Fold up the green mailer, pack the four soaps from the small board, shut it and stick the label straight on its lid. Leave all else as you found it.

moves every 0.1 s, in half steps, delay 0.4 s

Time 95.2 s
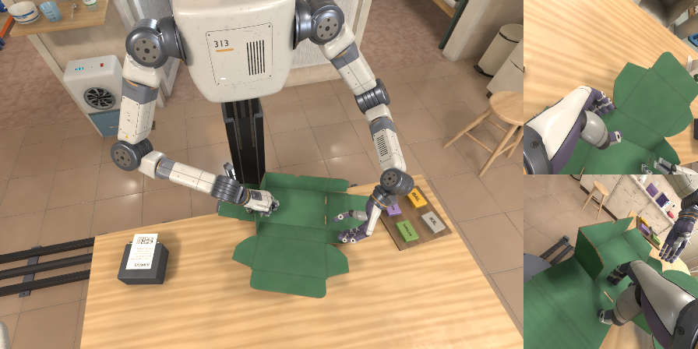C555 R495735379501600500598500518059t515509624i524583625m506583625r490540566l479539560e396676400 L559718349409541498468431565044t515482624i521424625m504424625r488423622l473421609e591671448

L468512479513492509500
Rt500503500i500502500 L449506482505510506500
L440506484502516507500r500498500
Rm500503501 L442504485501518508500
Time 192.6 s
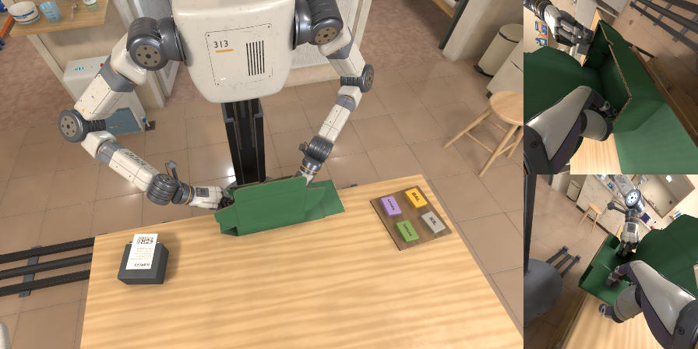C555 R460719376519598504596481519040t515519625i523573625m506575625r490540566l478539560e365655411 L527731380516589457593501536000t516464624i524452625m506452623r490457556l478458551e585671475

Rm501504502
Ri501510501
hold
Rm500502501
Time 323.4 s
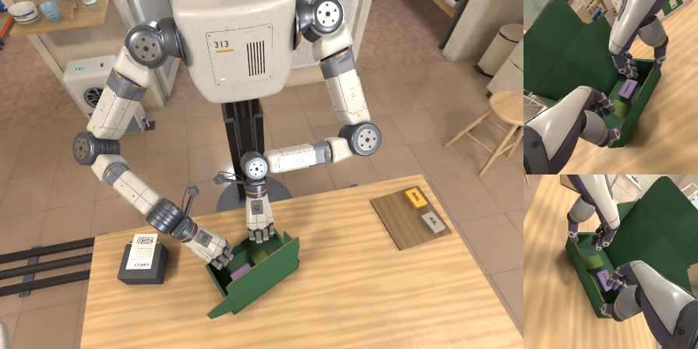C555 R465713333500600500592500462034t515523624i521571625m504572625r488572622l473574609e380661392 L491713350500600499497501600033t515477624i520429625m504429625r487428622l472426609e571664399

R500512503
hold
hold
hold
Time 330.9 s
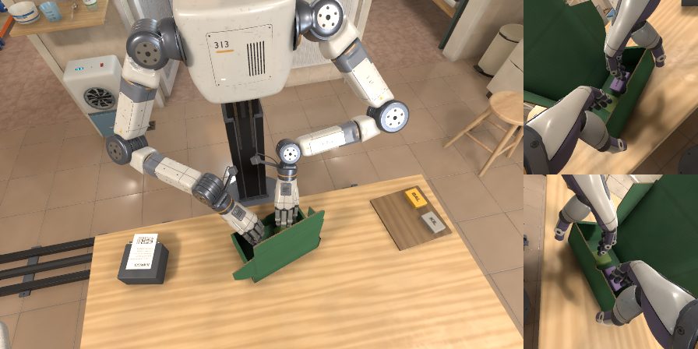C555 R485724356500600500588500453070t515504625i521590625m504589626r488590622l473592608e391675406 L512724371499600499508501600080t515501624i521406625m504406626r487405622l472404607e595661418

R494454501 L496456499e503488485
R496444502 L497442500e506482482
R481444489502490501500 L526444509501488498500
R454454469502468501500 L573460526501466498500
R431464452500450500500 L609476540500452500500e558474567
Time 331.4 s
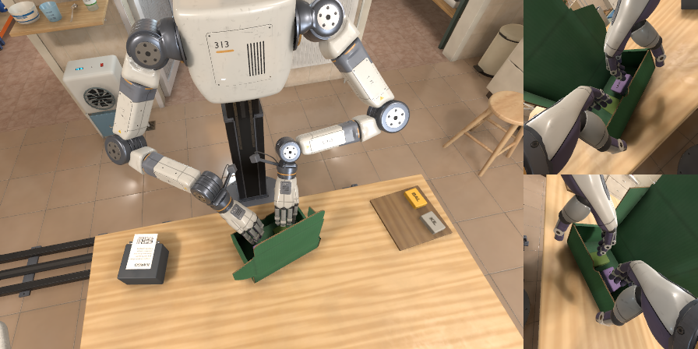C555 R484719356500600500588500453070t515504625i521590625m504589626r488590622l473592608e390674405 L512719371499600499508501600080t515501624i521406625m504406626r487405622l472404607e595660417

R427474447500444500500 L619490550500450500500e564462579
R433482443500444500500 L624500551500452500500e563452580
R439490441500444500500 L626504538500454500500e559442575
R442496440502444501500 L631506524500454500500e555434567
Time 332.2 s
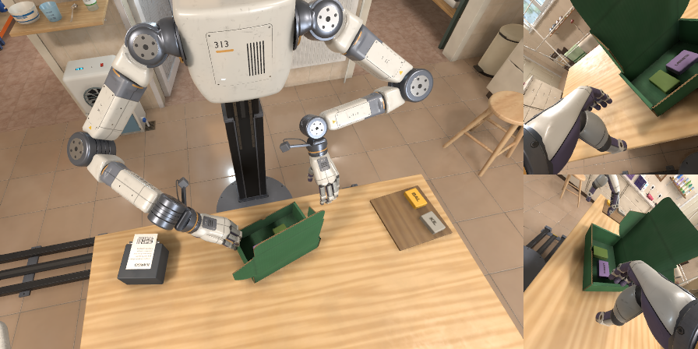C555 R463707339499600500600501510070t515504625i521590625m504589626r488590622l473592608e378656386 L550710384499600499456501590080t515501624i521406625m504406626r487405622l473404607e614644439

R478498476500476500500 L635504512501454498500
L633502511501454498500
L631502511500454500500
L627506509500450500500
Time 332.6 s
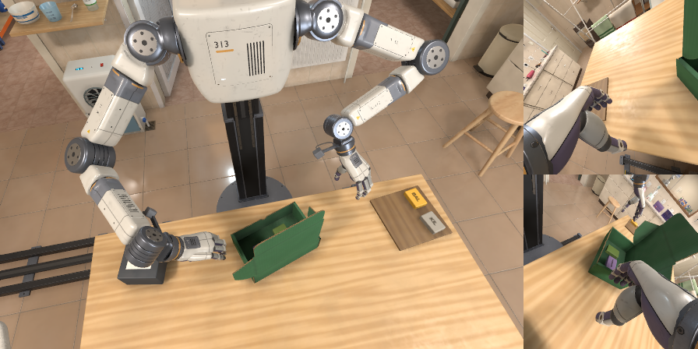C555 R453706327500600500589500545070t515504625i521590625m504589626r488590622l473592608e384652376 L577711387499600499430500571080t515501624i521406625m504406626r487405622l473404607e621629449

R500500500 L626510500501442498500
L613516488501436498500
L601522477498428499500
L592524473500424500500e492540457
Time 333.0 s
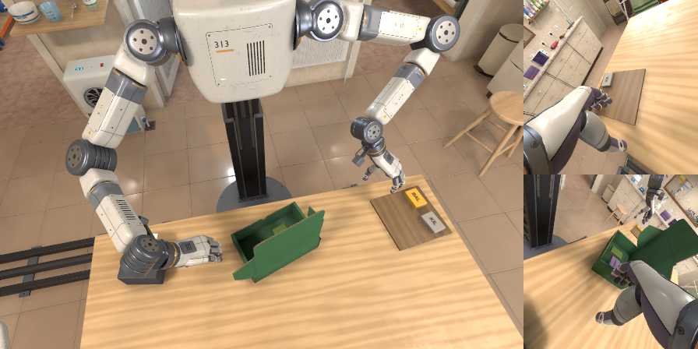C555 R452706327500600500588500548070t515504625i521590625m504589626r488590622l473592608e384652375 L604712389499600499410500543080t515501624i521406625m504406626r487405622l473404607e624618455

L591524470501422498500
L572518476501438498500
L535512489501468498500
hold
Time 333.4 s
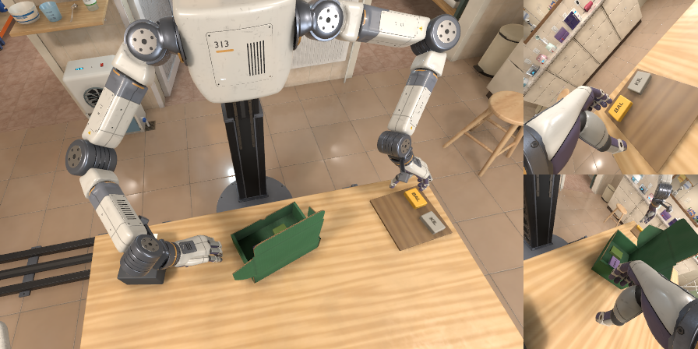C555 R452706326500600500588500548070t515504625i521590625m504589626r488590622l473592608e384652375 L625716386499600499400499495080t515501624i521406625m504406626r487405622l473404607e623623451

hold
hold
L503530502500498500500t500495500i500505500m500504500r501504500l500504502
L505558504500496500500
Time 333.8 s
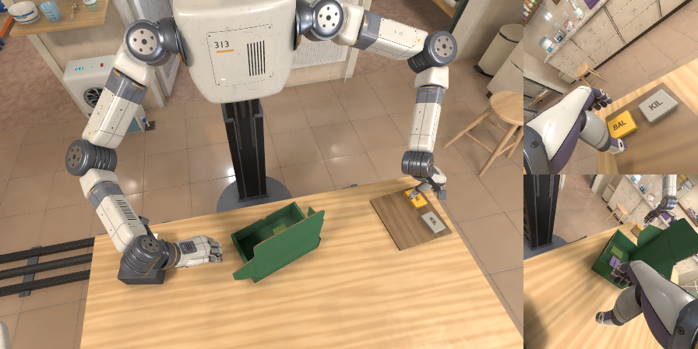C555 R452706326500600500588500548070t515504625i521590625m504589626r488590622l473592608e384652375 L635719383500600500405500468080t515501624i521406625m504406626r487405622l473404607e622628445

L502566504t500495500i500505500m500505500r500504500l500504502
L502552501t500495500i500505500m500505500r500504500l500507501
L499536502500500500500i500505500m500505500r500504500l500505501
L498520499t500496500i500505500m500505500r500505500l500503500
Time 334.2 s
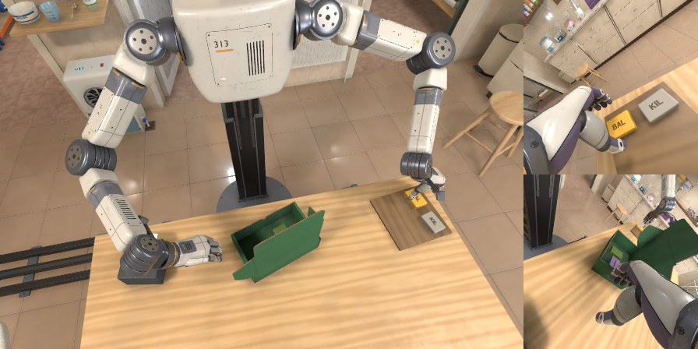C555 R452706327500600500588500548070t515504625i521590625m504589626r488590622l473592608e384652375 L635724383500600500406500466073t515497624i521410625m504409626r488408622l472408608e621631444

L500508500t500496500i500505500m500505500r500505500l499498499
Lt500496500i500505500m500505500r500505500l499497498
Lt500496500i500505500m500505500r500505500l499497498
Lt500496500i500505500m500505500r500505500l499497498
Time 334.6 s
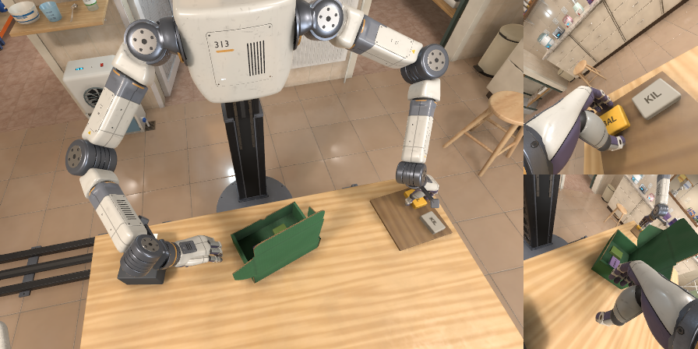C555 R452706327500600500588500548070t515504625i521590625m504589626r488590622l473592608e384652375 L635732384500600500406500466062t515492624i521416625m504415626r488413622l473417611e619636442

Lt500496500i500505500m500506500r500505500l499495498
Lt500496500i500505500m500506500r500505500l499492498
Lt500496500i500505500m500506500r500505500
Lt500499500i500501500m500501500r500508500
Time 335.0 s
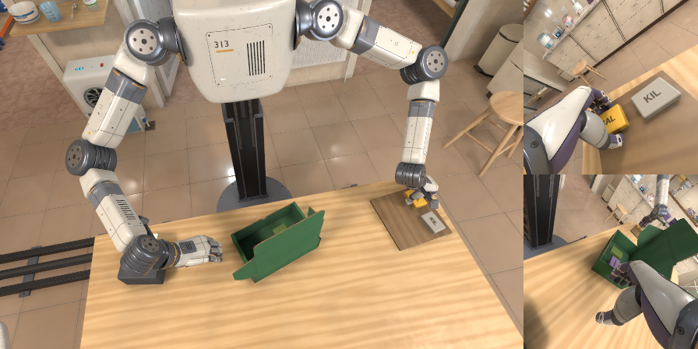C555 R452706326500600500588500548070t515504625i521590625m504589626r488590622l473592608e384652375 L635733384500600500406500466051t515487624i521422625m504421626r488420622l473418611e619636442

Lt500493499i500502499m500501499
Lt500487498i500505499m500502498r500502499
Lt500483498i500506499m500504499r500502499
Lt500485498
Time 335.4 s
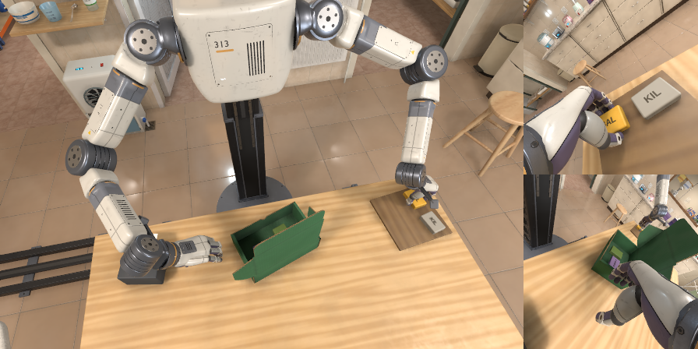C555 R452706326500600500588500548070t515504625i521590625m504589626r488590622l473592608e384652375 L635733384500600500406500466046t515486625i521426626m504426626r488426622l472410609e619636442

Lt500485498i500508499m500505499r500502500
hold
hold
L500488500
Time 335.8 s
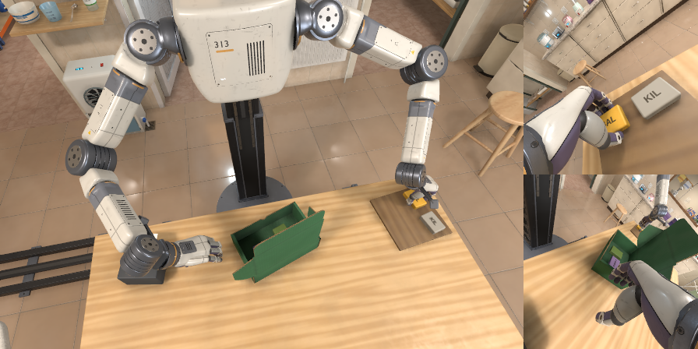C555 R452706326500600500588500548070t515504625i521590625m504589626r488590622l473592608e384652375 L635733384500600500406500466043t516484624i521426625m504426625r487426622l472410609e619636442

L500472500
L498436499
L486410499500504500500
L453416500500518500500
L416444503502532501500
L393466504502538501500e504488505
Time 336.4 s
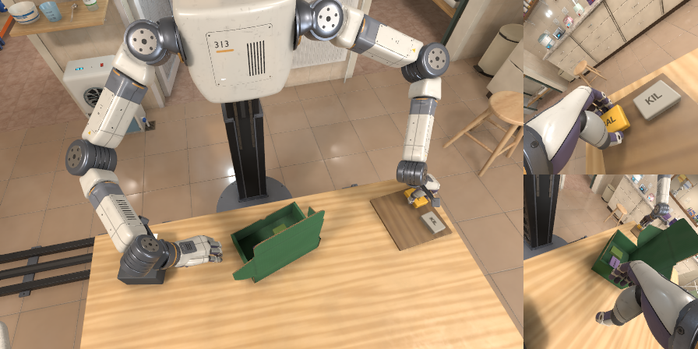C555 R452706326500600500588500548070t515504625i521590625m504589626r488590622l473592608e384652375 L635727384500600500406500466043t516484624i521426625m504426625r487426622l472410609e620633443

L387474502500540500500t499485498r501503499e501496498
L386476501500542500500e498506493
L383478501499542502500e494516488
L384484502500544503500
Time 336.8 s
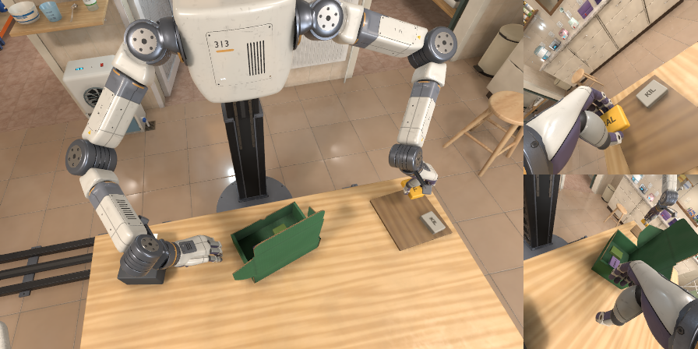C555 R452706327500600500588500548070t515504625i521590625m504589626r488590622l473592608e384652375 L621713384500600500401500484043t516484624i521426625m504426625r487426622l472410609e622626447

L384488502502548501500
L384492502500550500500
L384496502500552500500
L382498503500554500500
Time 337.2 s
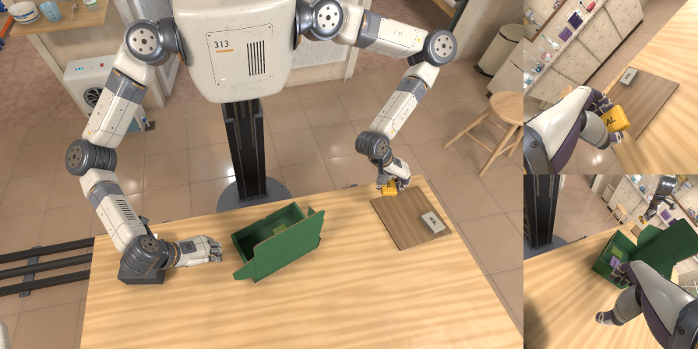C555 R452706327500600500588500548070t515504625i521590625m504589626r488590622l473592608e384652375 L597709384500600500401500514043t515484624i521426625m504426625r488426622l472410609e622629445

L390498504500550500500e478540466
L429498502500532503500
L471498499500514503500
hold
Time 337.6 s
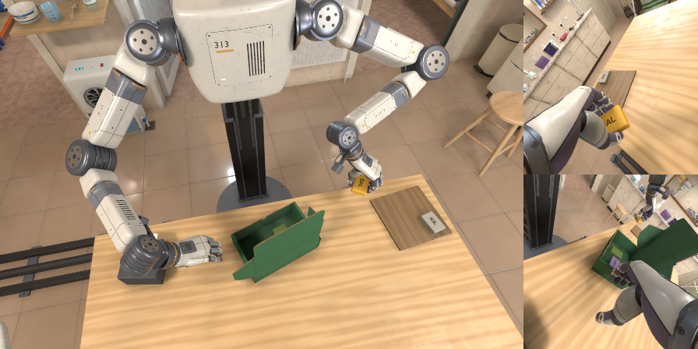C555 R452706326500600500588500548070t515504625i521590625m504589626r488590622l473592608e384652375 L573708384501600500413501549043t515484624i521426625m504426625r488426622l472410609e618638440

hold
hold
hold
L447502498500526500500
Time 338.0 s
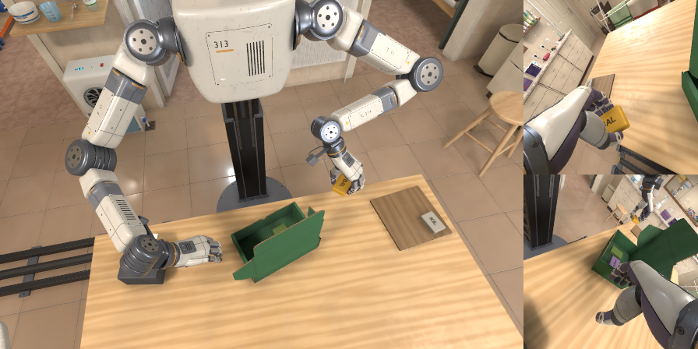C555 R452706326500600500588500548070t515504625i521590625m504589626r488590622l473592608e384652375 L564707384500600500421500561043t515484624i521426625m504426625r488426622l472410609e616640437

L395504495500552500500
L364504490500562500500e451560442
L365504481500554500500e440558429
L373502464500532500500e422564421
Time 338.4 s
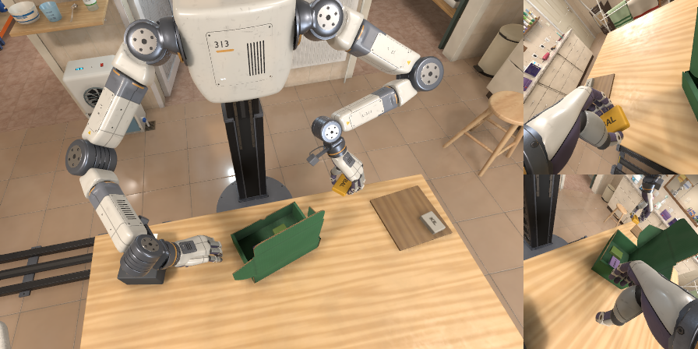C555 R452706327500600500588500548070t515504625i521590625m504589626r488590622l473592608e384652375 L561708384500600500424500565043t515484624i521426625m504426625r488426622l472410609e615642436

L376502449500514500500e402566414
L380500440e389560414
L383500437e386548422
L394502425e393530429
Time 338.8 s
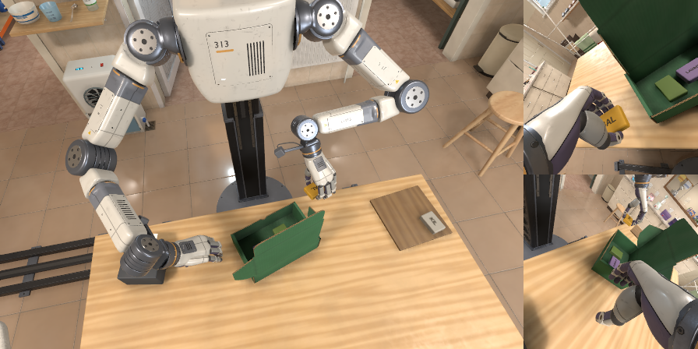C555 R452706327500600500588500548070t515504625i521590625m504589626r488590622l473592608e384652375 L534708379500600500452500588043t515484624i521426625m504426625r488426622l472410609e603654423

L409504411e405512433
L429506394499500502500e420498439
L445514385e430492446
L458548405e442498467
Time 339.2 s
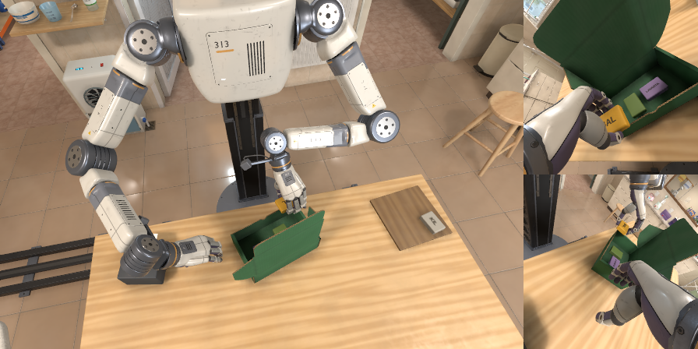C555 R452706326500600500588500548070t515504625i521590625m504589626r488590622l473592608e384652375 L511709366500600500453500589043t515484624i521426625m504426625r488426622l472410609e581664406

L468582439e451512489
L484586471e468516506
L496568492e483516513
L502542501e495510511
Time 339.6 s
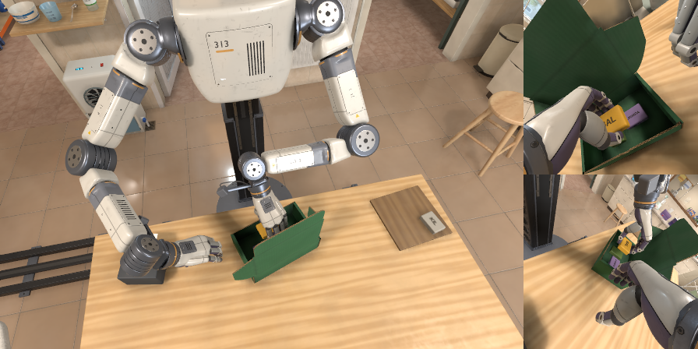C555 R452706326500600500588500548070t515504625i521590625m504589626r488590622l473592608e384652375 L499713345500600501453500588043t515484624i521426625m504426625r488426622l472410609e565664395

L503528502
hold
hold
L502500501t498485498r500502500
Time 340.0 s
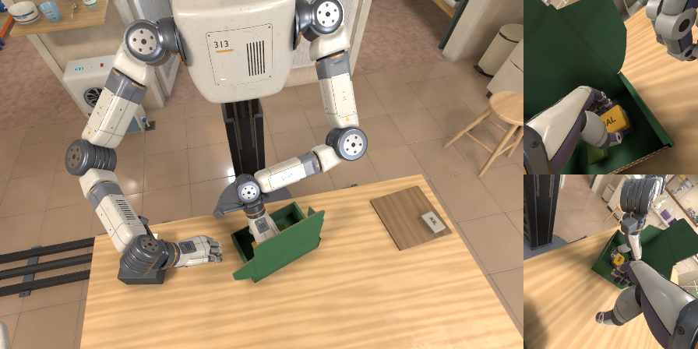C555 R452706326500600500588500548070t515504625i521590625m504589626r488590622l473592608e384652375 L496727341500600500453500589043t515484624i521426625m504426625r488426622l472410609e560667396

hold
hold
Lt500492499i500504499m500502500r500501500
Lt501500500i500499500m500501500
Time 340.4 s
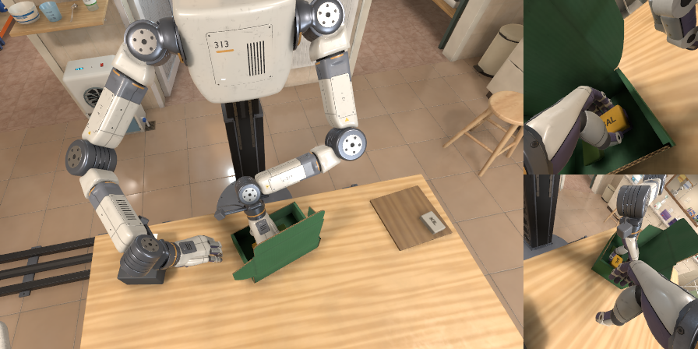C555 R452706326500600500588500548070t515504625i521590625m504589626r488590622l473592608e384652375 L496729341500600500453500589043t515484624i521426625m504426625r488426622l472410609e560667397

Lt501502500i500498500m500498500r500498500l500498499
L500500500t500504500i500496500m500496500r500496500l500496498
Lt500509500i500488500m500488500r500488500l500492497
Lt500516500i500481500m500481500r500484500l499487494
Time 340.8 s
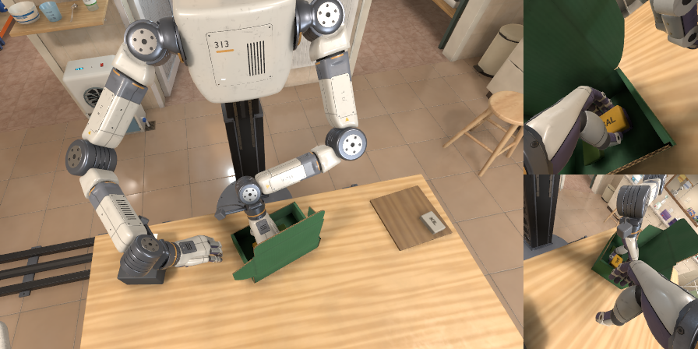C555 R452706326500600500588500548070t515504625i521590625m504589626r488590622l473592608e384652375 L497729341500600500453500589045t515485625i521426625m504425626r488425622l472410609e561667397

Lt500512500i500485500r500485499
Lt500506500l499496498
Lm500498500l500501500
Ll500503501
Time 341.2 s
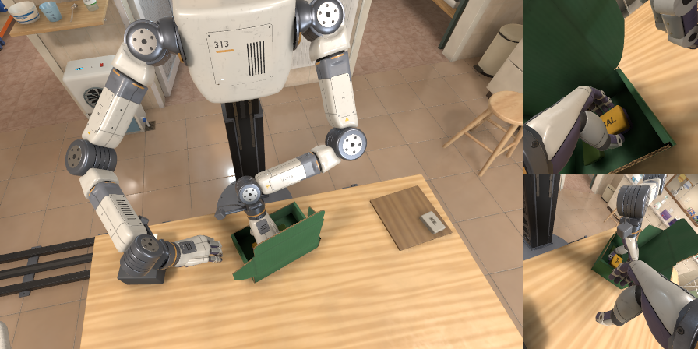C555 R452706327500600500588500548070t515504625i521590625m504589626r488590622l473592608e384652375 L497729341500600500453500589068t515495625i521413626m504413626r488414622l473404606e561667397

hold
hold
L500472500
L500422500l499497499
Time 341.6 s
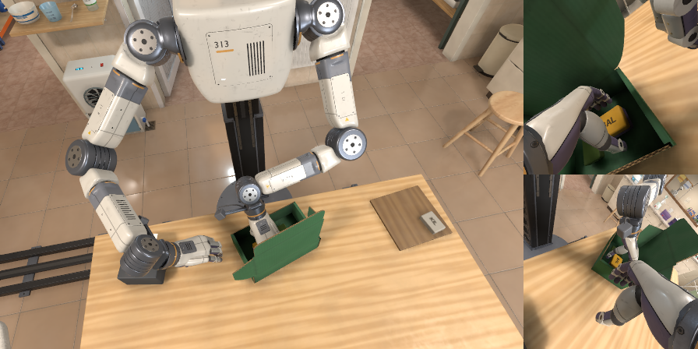C555 R452706326500600500588500548070t515504625i521590625m504589626r488590622l473592608e384652375 L497729341500600500453500589081t515502625i521405626m504405626r488405621l473405607e561667397

L509402521e528480486
L526420559e545488506
L543456593e559502531
L552480612e563508549
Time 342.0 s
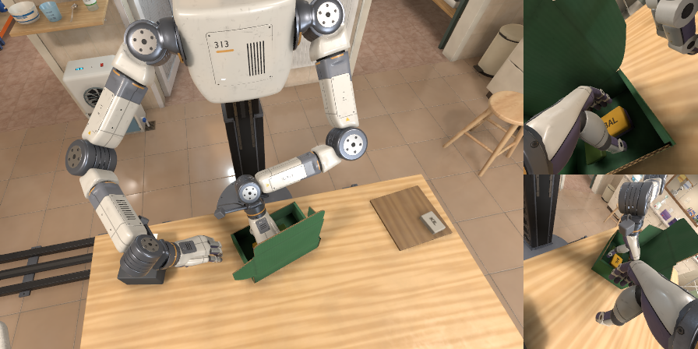C555 R452706326500600500588500548070t515504625i521590625m504589626r488590622l473592608e384652375 L497723341500600500454500589081t515502625i521405626m504405626r488405621l473407608e562666396

L567494611e575504557
L588500594e593490566
L606502575e605474570
L616504565e611458576
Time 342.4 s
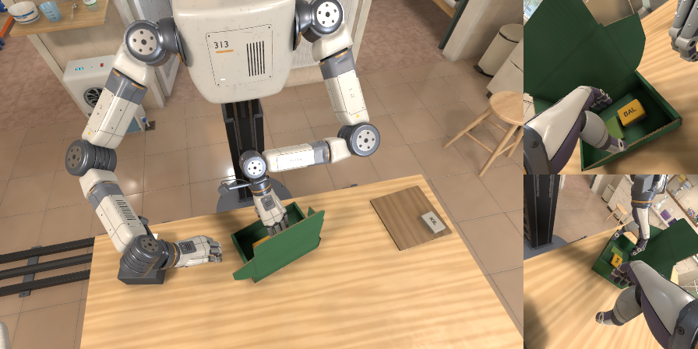C555 R452706326500600500588500548070t515504625i521590625m504589626r488590622l473592608e384652375 L503711357500600499454500589081t515502625i521405626m504405626r488405621l472404607e573665401

L622502560501498498500e611444581
L620500556501496498500e603434586
L622500540500486500500e591426582
L626502518500474500500e574426572
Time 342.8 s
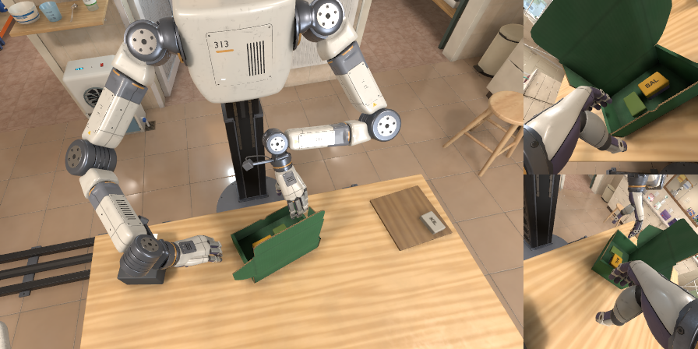C555 R452706326500600500588500548070t515504625i521590625m504589626r488590622l473592608e384652375 L523711374500600499454500589081t515502625i521405626m504405626r488405621l472404607e593661415

L630504498500466500500e560428561
L632504492501462498500e550430554
L633502491500462500500
L632500492500460500500
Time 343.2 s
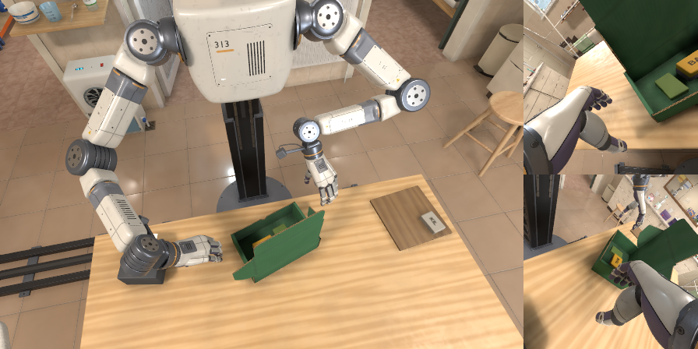C555 R452706327500600500588500548070t515504625i521590625m504589626r488590622l473592608e384652375 L548711382500600499445500584081t515502625i521405626m504405626r488405621l472404607e612646431

L629502493500462500500
L629502493501462498500
L633502491501460498500
L633502491500460500500
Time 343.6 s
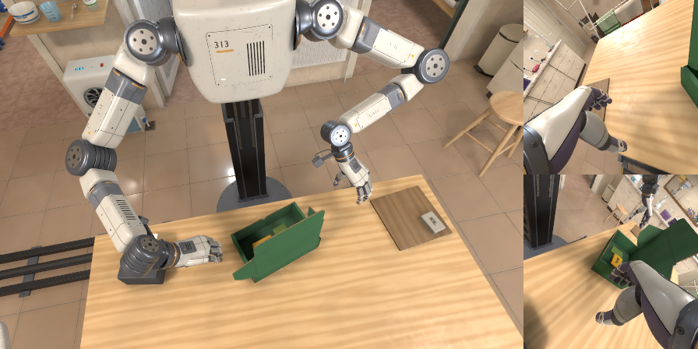C555 R452706326500600500588500548070t515504625i521590625m504589626r488590622l473592608e384652375 L576712381500600500425500566081t515502625i521405626m504405626r488405621l472404607e620632442

L627504482500456500500
L622510465498446499500e499500477
L613516447500434497500
L610520434501428498500
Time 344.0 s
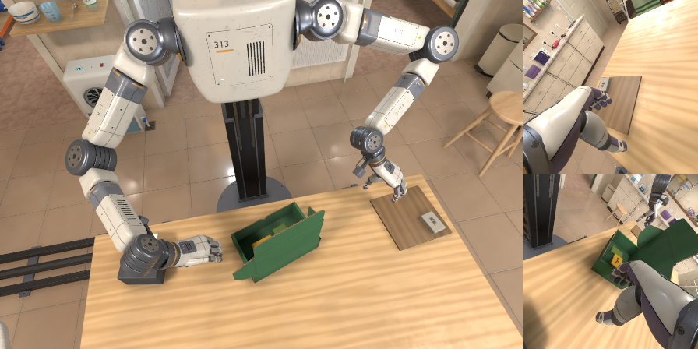C555 R452706326500600500588500548070t515504625i521590625m504589626r488590622l473592608e384652375 L602712380500600500410500543081t515502625i521405626m504405626r488405621l472404607e623623449

L606524429501426498500
L600524432501428498500
L579518446501440498500
L544510470500466500500
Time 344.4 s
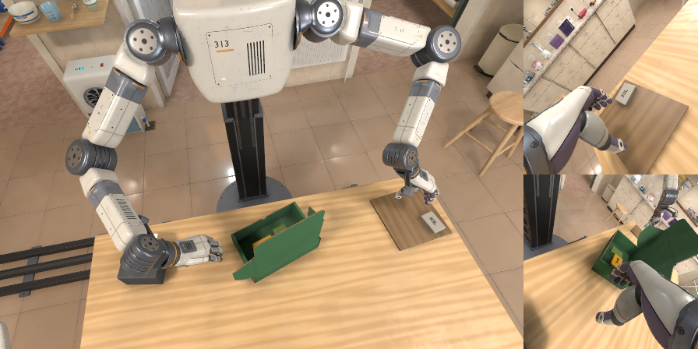C555 R452706327500600500588500548070t515504625i521590625m504589626r488590622l473592608e384652375 L627715370500600500400500500081t515502625i521405626m504405626r488405621l472404607e622627441

L514502491500488497500
L500500500500498497500
hold
hold
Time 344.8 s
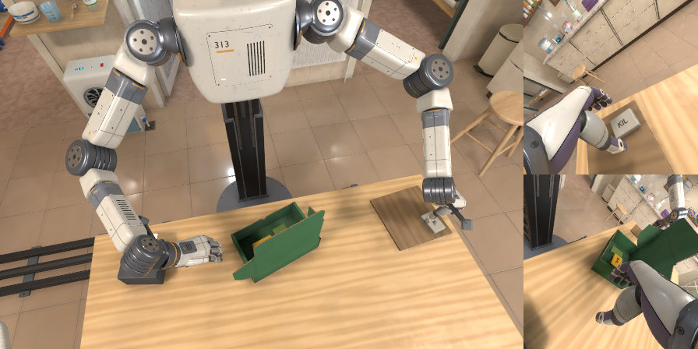C555 R452706326500600500588500548070t515504625i521590625m504589626r488590622l473592608e384652375 L643719360499600500408499461081t515502625i521405626m504405626r488405621l472404607e616636426

L498532499t500498500i500503500m500503500r500504500l500503501
L497560500t500497500i500504500m500504500r500506500l500504502
L496568502i500504500m500504500r500506500
L497552500t500497500i500504500m500504500r500506500l500509501
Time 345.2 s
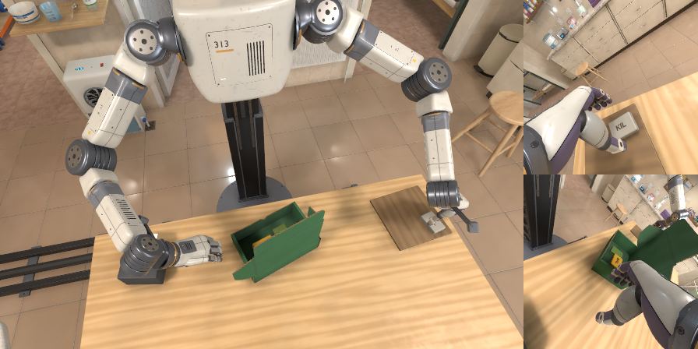C555 R452706327500600500588500548070t515504625i521590625m504589626r488590622l473592608e384652375 L643719360500600500408500460081t515502625i521405626m504405626r488405621l472404607e615636425

L500536500i500505500m500505500r500505500l500507501
L502520501t500497500m500505500r500505500l500506500
L500510500i500505500m500505500r500505500l500505500
Lt500498500i500505500m500505500r500505500l500505500
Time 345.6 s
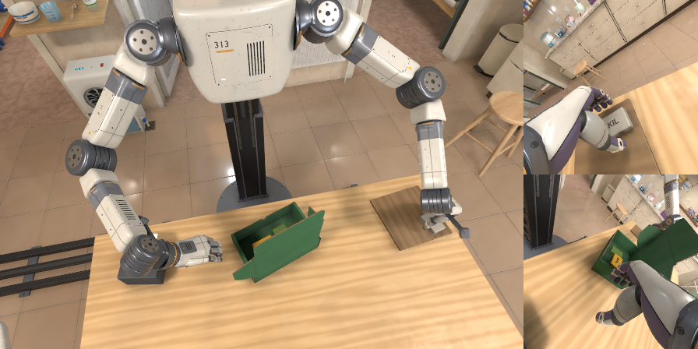C555 R452706326500600500588500548070t515504625i521590625m504589626r488590622l473592608e384652375 L643730360500600500408500460073t515498625i521410625m504410626r488412621l472411609e611642422

Lt500498500i500505500m500505500r500505500l500506500
Lt500497500i500505500m500506500r500505500l500505500
Li500505500m500506500r500505500l500505500
Lt500497500i500505500m500506500r500505500l500505500
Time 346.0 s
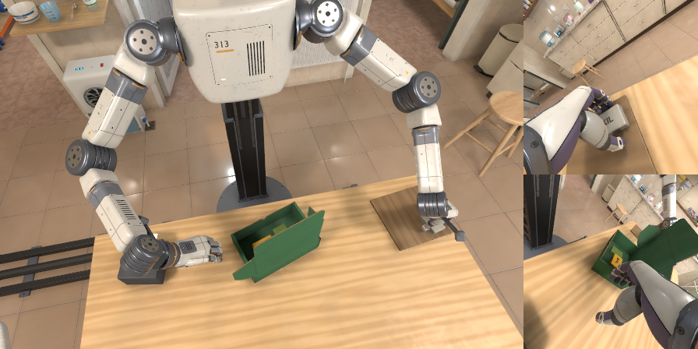C555 R452706326500600500588500548070t515504625i521590625m504589626r488590622l473592608e384652375 L643733360500600500408500460064t515495625i521417625m504416626r488419621l472419609e610644421

Lt500497500i500505500m500506500r500499500l500505500
Lt500496500i500505500m500506500l500505500
Lt500496500i500505500m500503500l500505500
Lt500495500i500505500m500500499l500505500
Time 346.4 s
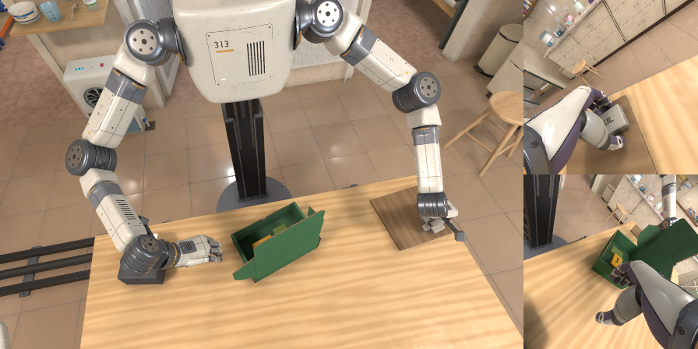C555 R452706326500600500588500548070t515504625i521590625m504589626r488590622l473592608e384652375 L643733360500600500408500460054t515492625i521423625m504423626r488425621l472426609e610644421

Lt500500499i500503500l500505500
Lt500494499i500503499m500503499l501500500
Lt501488499i500505499m500505500r500501500l500498500
Lt501483498i500507498m500506499
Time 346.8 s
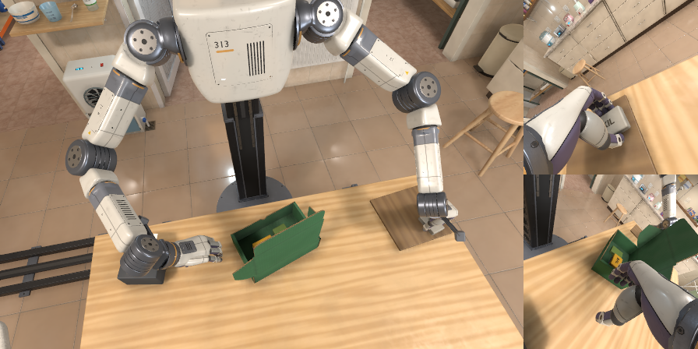C555 R452706326500600500588500548070t515504625i521590625m504589626r488590622l473592608e384652375 L643733360500600500408500460046t515489625i521428626m504427626r488422621l472432609e610644421

hold
L500494500t501484498i500510498m500507498r500502500l500502500
L500482500
L497452500e522470514
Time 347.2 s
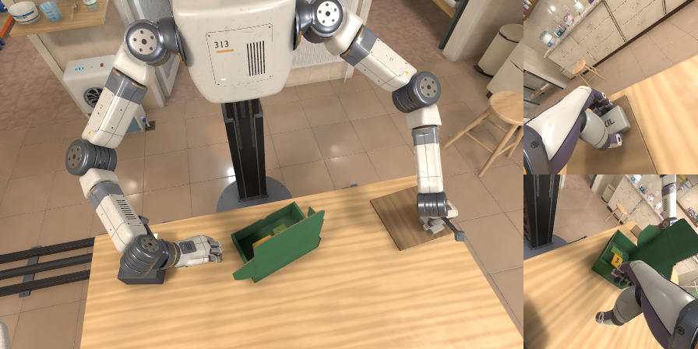C555 R452706326500600500588500548070t515504625i521590625m504589626r488590622l473592608e384652375 L643733360500600500408500460044t515487624i521428625m504428626r488423621l472432609e610644421

L489412505500504500500e538448530
L463404520500512500500
L423430541500524500500
L394464556502534501500
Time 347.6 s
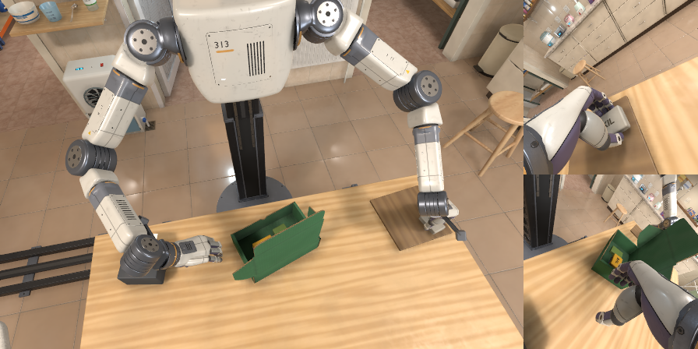C555 R452706326500600500588500548070t515504625i521590625m504589626r488590622l473592608e384652375 L642729360500600500408500460043t515487624i521429625m504429625r488425621l472434609e612641423

L384478561502538501500
L381480561500540503500
L381480561500540503500
L379482557502540501500
